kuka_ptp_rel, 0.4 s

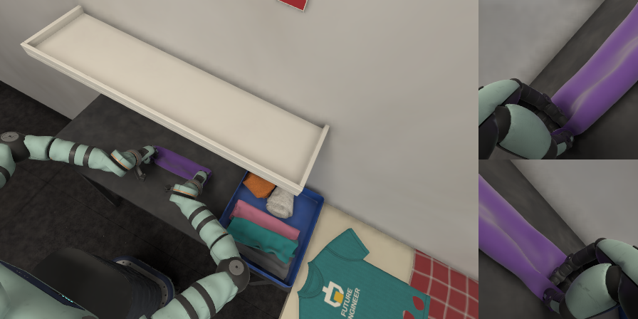R joints 69 44 -74 96 48 -77 103, 591 -115 813, 13 0 -99, 99 -1 13, 0, tips 14 37 101, 18 49 103, 3 51 103. L joints 71 44 -76 97 48 -79 106, 582 105 813, 13 0 -99, -99 0 -13, 2, tips 14 -35 101, 18 -50 104, 3 -51 103. Torso joints 217. Base. Camera 274 -325 1776, 45 11 -89, 45 -88 12

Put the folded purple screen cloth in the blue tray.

R: PTP_REL {A1 -0.77, A2 -0.20, A3 0.02, A4 0.10, A5 -3.66, A6 0.46, A7 1.19}
R: GRIP(0.0)
R: SET_thumb({thumb_x 0.1, thumb_y 2.3, thumb_z -0.4})
R: SET_index({index_x -0.7, index_y -3.5, index_z -0.2})
R: SET_middle({middle_x -0.1, middle_y -3.2, middle_z -0.3})
L: PTP_REL {A1 -0.79, A2 -0.17, A3 0.04, A4 0.09, A5 -3.60, A6 0.36, A7 1.20}
L: GRIP(0.0)
L: SET_thumb({thumb_x 0.0, thumb_y -3.8, thumb_z -1.3})
L: SET_index({index_x -0.3, index_y 2.8, index_z -0.4})
L: SET_middle({middle_x 0.0, middle_y 2.2, middle_z -0.6})
